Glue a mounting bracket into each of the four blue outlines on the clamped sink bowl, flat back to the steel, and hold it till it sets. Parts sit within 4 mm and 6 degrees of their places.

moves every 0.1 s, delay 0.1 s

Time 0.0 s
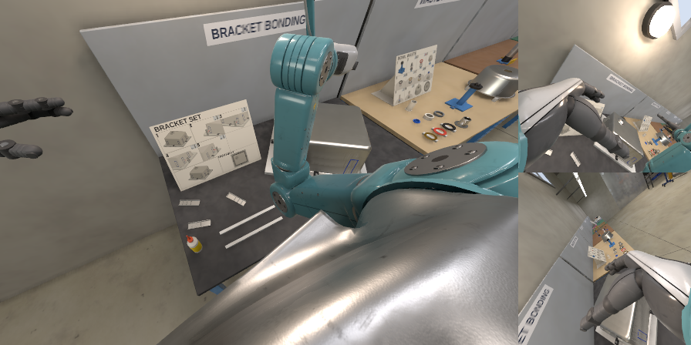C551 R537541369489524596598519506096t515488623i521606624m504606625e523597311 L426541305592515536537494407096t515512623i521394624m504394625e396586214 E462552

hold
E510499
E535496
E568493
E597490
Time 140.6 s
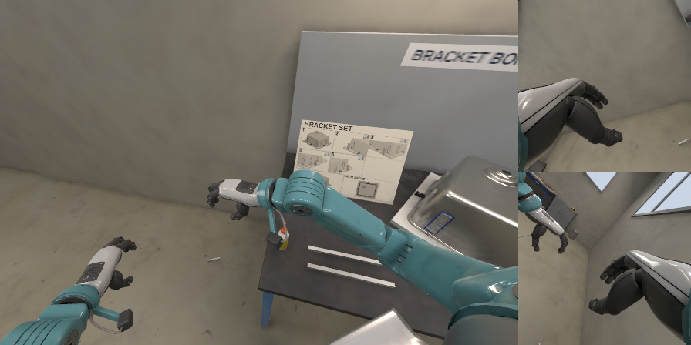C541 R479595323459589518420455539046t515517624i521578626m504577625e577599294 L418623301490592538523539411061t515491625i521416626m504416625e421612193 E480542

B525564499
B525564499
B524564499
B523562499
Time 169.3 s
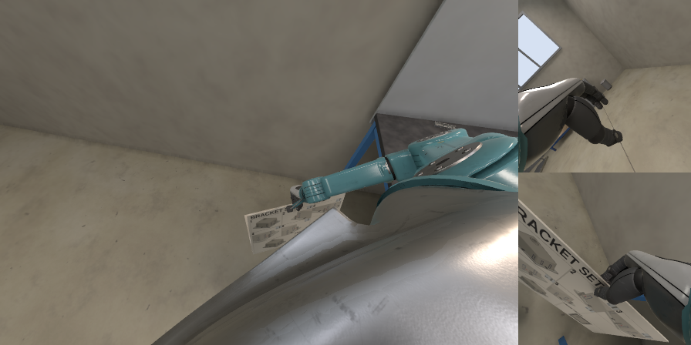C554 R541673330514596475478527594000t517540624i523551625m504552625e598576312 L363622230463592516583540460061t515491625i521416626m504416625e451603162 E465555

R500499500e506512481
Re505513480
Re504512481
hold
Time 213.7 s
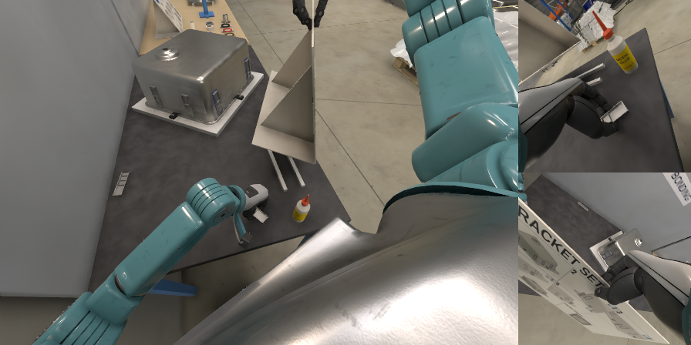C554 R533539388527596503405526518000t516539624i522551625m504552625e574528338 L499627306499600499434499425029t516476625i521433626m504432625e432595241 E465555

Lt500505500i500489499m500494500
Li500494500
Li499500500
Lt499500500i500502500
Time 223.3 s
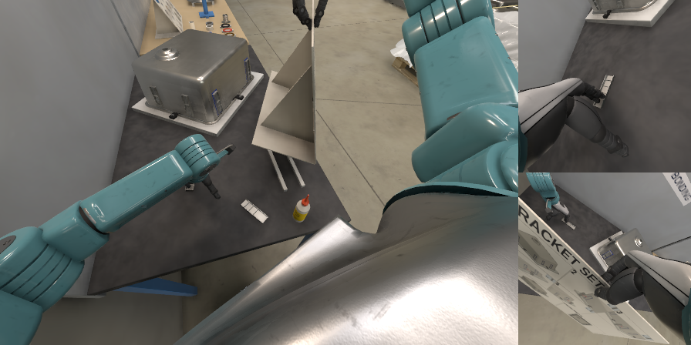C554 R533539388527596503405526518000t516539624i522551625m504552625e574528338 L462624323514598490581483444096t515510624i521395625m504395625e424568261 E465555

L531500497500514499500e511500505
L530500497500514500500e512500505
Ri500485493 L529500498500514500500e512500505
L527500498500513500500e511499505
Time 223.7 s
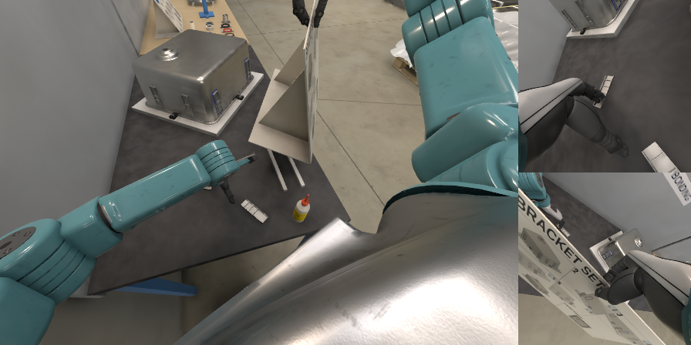C554 R533539388527596502405526518000t515540624i519552625m504552625e574528338 L475624322512598487567482428096t515510624i521395625m504395625e429568263 E465555

L522500499500511499500
L517499499500508499500
L511499499500505500500
L508500500500504500500
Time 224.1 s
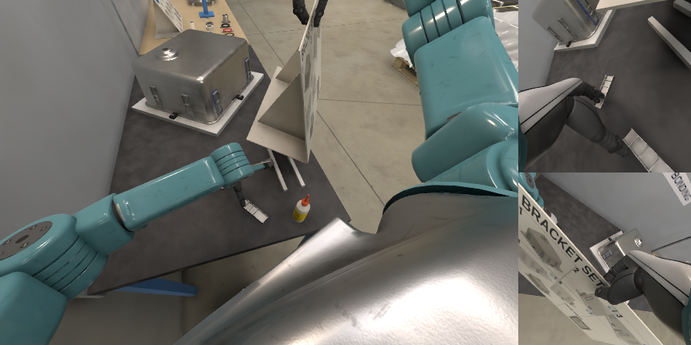C554 R533539388527596502405526518000t515540624i518552625m504552625e574528338 L482624321511598486557482420096t515510624i521395625m504395625e432568264 E465555

hold
hold
hold
L500495499
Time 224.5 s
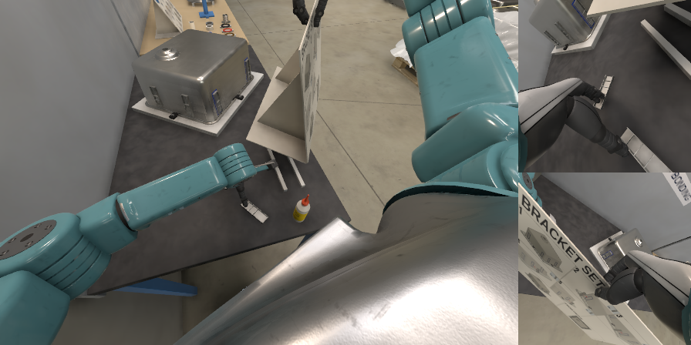C554 R533539388527596502405526518000t515540624i518552625m504552625e574528338 L483624321510598485556482419096t515510624i521395625m504395625e433568264 E465555

L500489499
Rt503525488m501493496 L500481500
L500474500
L500471500
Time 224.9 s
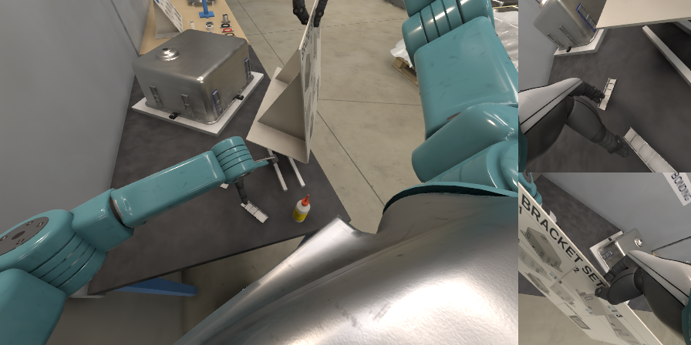C554 R533539388527596502405526518000t515540624i518552625m504552625e574528338 L483616321511598485556482419096t515510624i521396625m504395625e432565265 E465555

L500473500e497481506
L500484500e497484505
L500494500
hold
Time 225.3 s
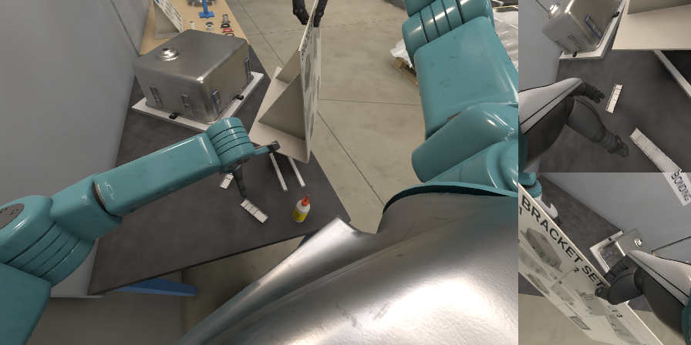C554 R533539388527596502405526518000t515540624i518552625m504552625e574528338 L483609321510598485556482419096t515510624i521396625m504395625e431559267 E465555

hold
hold
L501501500500500499500
L504502499500501498500
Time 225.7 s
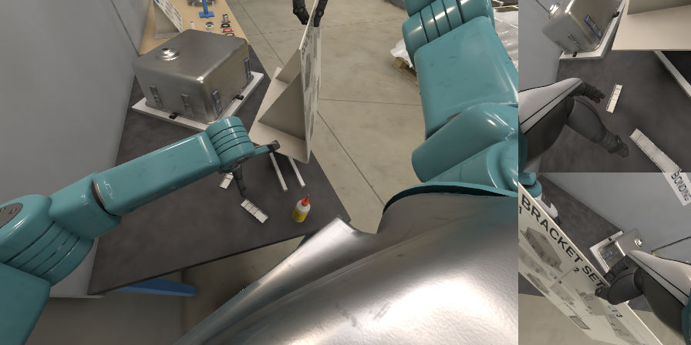C554 R533539388527596502405526518000t515540624i518552625m504552625e574528338 L484609321511598485556482419096t515510624i521396625m504395625e431559267 E465555

Rt502525489i501484493m500493497 L508503499500503495500
L513504498500504492500e499512495
L516504497500505489500e499517493
L519504497501505487500e499520491
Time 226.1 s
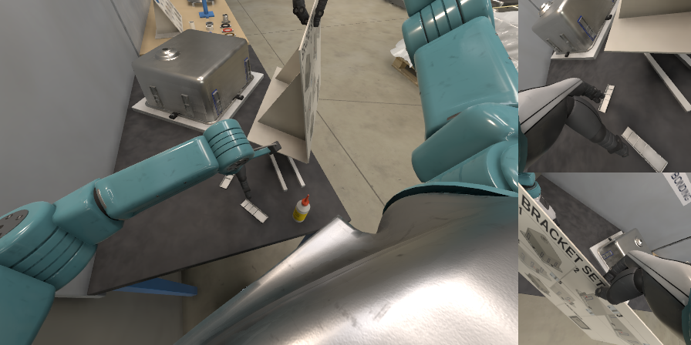C554 R533539388527596503405526518000t515540624i519553625m504552625e574528338 L489610320521596484549476416096t515510624i521396625m504395625e431564265 E465555

L522504497502506485500e499522490
L524503497502507482500e499526487
L525500497504506480500e500529484
L523497497506505479500e501531480
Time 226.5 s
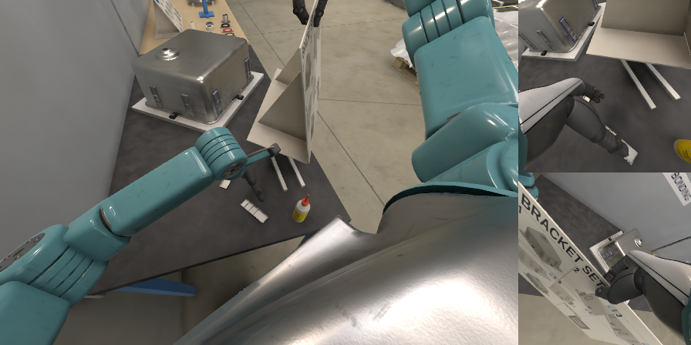C554 R533539388527596502405526518000t515540624i519553625m503552625e574528338 L499611319540590484535469412096t515510624i521396625m504395625e430572261 E465555

L520495499507505478500e501533477
L517492500509503477500e503534473
L511490502511501477500e505535469
L503489503513498477500e506535464
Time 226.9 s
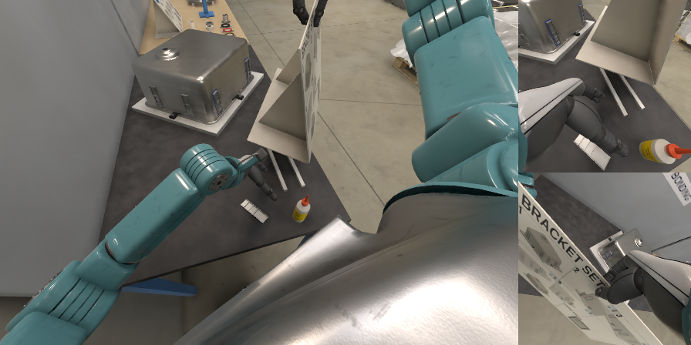C554 R533539388527596502405526518000t515540624i519553625m503552625e574528338 L509607319570571492518472406096t515510624i521396625m504395625e432589248 E465555

L494490503514495479500e508535460
L485491503515492480500e510533456
L476494502516489483500e512531452
L466498499517486486500e514528448
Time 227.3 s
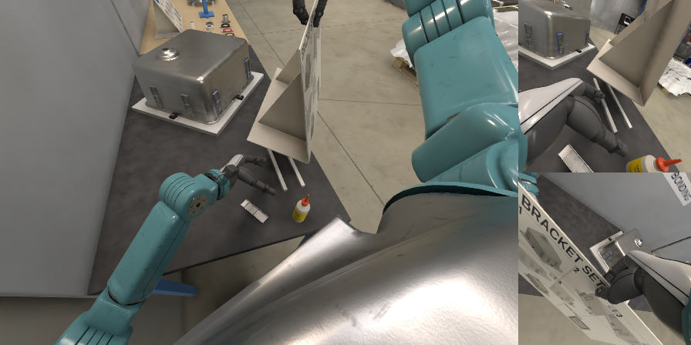C554 R533539388527596502405526518000t515540624i519553625m503552625e574528338 L503602322587547514522487403096t515510624i521396625m504395625e436603230 E465555

L457503495517483490500e516524445
L450507490517481494500e518519443
Rt501524489i501482492m501492496 L445511483515479498500e519513441
L441515476514477502500e519508440
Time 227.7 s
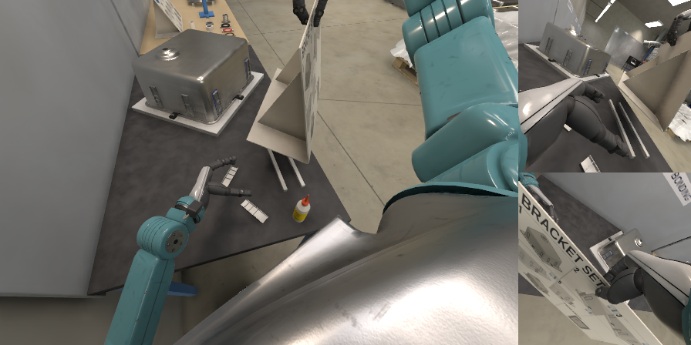C554 R533539388527596502405526518000t515540624i519553625m504552625e574528338 L482604319582532547548507412096t515510624i521396625m504395625e442611206 E465555

L440517468512477506500e519502440
L441518460510477510500e520497440
L444516454508478513500e519491442
L448513449506480516500e518486444
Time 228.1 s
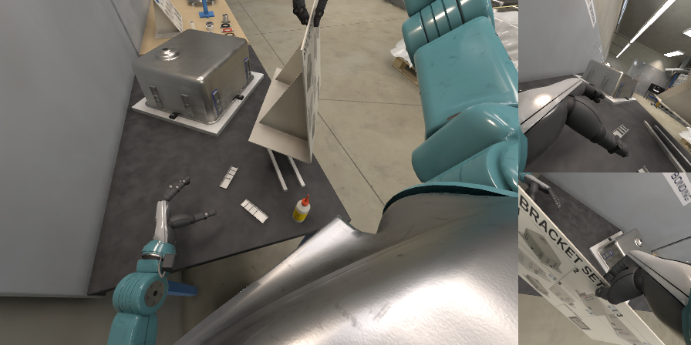C554 R533539388527596502405526518000t514540624i518552625m504552625e574528338 L458610306561531573569525432096t515510624i521396625m504395625e448611186 E465555

L452509446505481519500
L458505444504483521500
L464500444502485522500
L470496446501487522500
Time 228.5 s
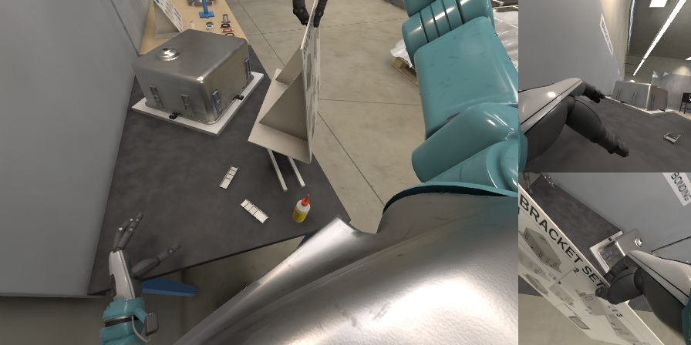C554 R533539388527596502405526518000t514540624i518552625m504552625e574528338 L435613280525539588572553456096t515510624i521396625m504395625e455601158 E465555

L476492450500489522500
L481488454500492521500e507471467
L485486458500494520500e503471470
L489485463500495520500e503472474
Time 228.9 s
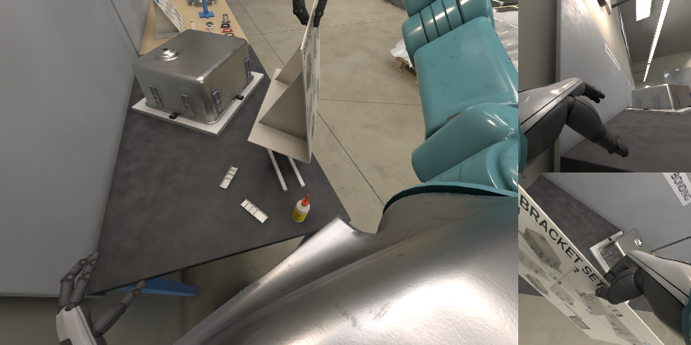C554 R533539388527596502405526518000t514540624i518552625m504552625e574528338 L425609260500543590557574464096t515510624i521396625m504395625e459588143 E465555

L493484469499496518500e503474479
L496484474499498516500
L497485478500499514500
L499486482500499512500
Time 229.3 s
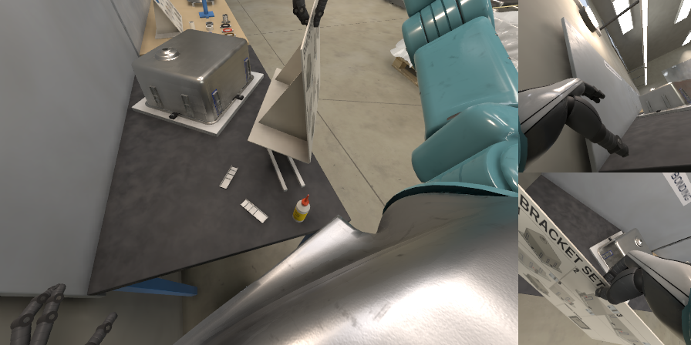C554 R533539388527596502405526518000t514540624i518552625m504552625e574528338 L422602248486543589538586465096t515510624i521396625m504395625e459577134 E465555

L500488486500500510500
L500491490500500507500
L500494493501500505500
L500496496e498495497
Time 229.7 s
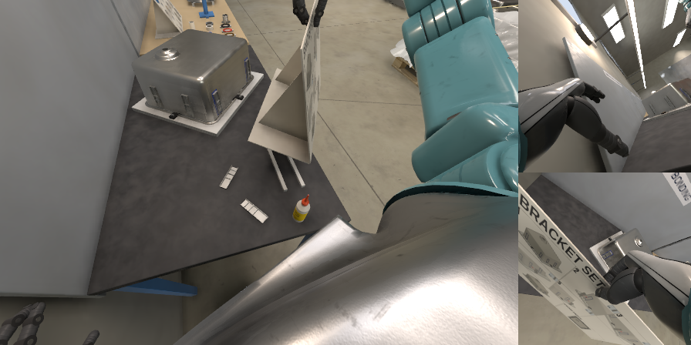C554 R533539388527596502405526518000t514540624i518552625m504552625e574528338 L422597243481540590528590465096t515510624i521396625m504395625e460572131 E465555

L501499498500500501500
hold
hold
hold
R497500497
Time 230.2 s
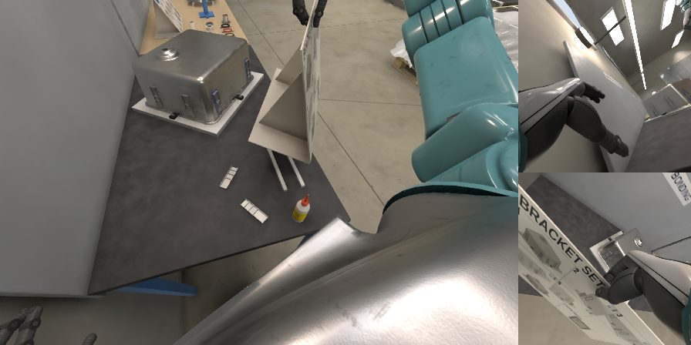C554 R533539388527596502405526518000t514540624i518552625m504552625e574528338 L422597243481540590527590465096t515510624i521396625m504395625e459571131 E465555

R494500494500501500500
R490501490500502500500e506499498
R485501486500502500500
R481502481499502500500
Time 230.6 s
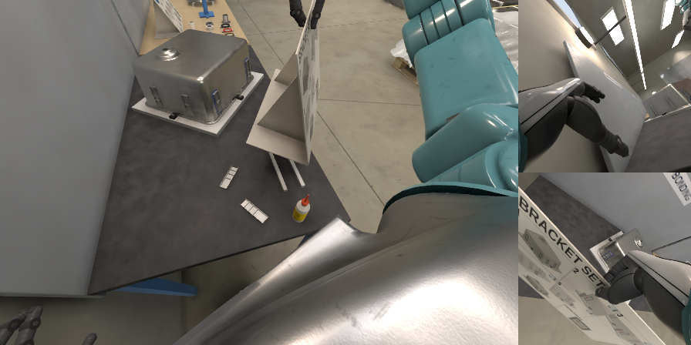C554 R530539385527596502406527520000t514540624i518552625m504552625e576528338 L422597243481540590527590465096t515510624i521396625m504395625e459571131 E465555

R476503477499502501500
R474504475
R475503475499501500500
R476503476499501500500
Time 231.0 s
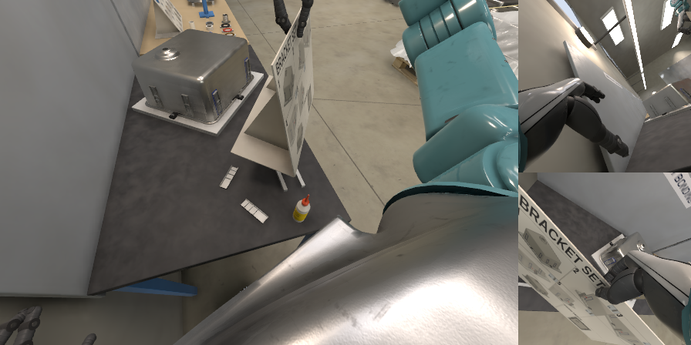C554 R520541375527596501406526522000t514540624i518552625m504552625e575531338 L422597243481540590527590465096t515510624i521396625m504395625e459571131 E465555

R476502476
R478502477500499500500
R479502477500498500500
R481502477499496500500e495499501
